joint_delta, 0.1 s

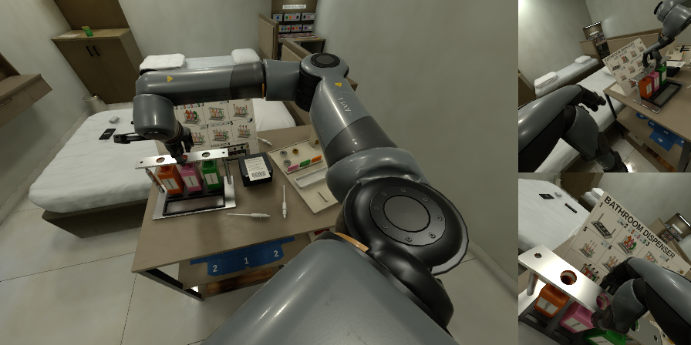R joints 89 57 -78 97 -117 85 -91, 594 -109 179, 0 0 -100, 88 -47 0, 39, tips 17 19 123, 26 74 125, 6 74 124, -13 42 56. L joints 54 64 -12 70 105 -95 -24, 617 356 303, -16 -30 -94, -68 72 -11, 96, tips 17 13 122, 29 -106 123, 6 -107 125, -18 -107 121. Torso joints 611. Base. Head -38 48. Camera 113 -48 564, 53 -41 -74, -62 -79 0

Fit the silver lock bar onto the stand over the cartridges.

R488498493504488488511485t501518496i499491498m500490497r500500500 L500500500500500500500500t500500500 B500500500
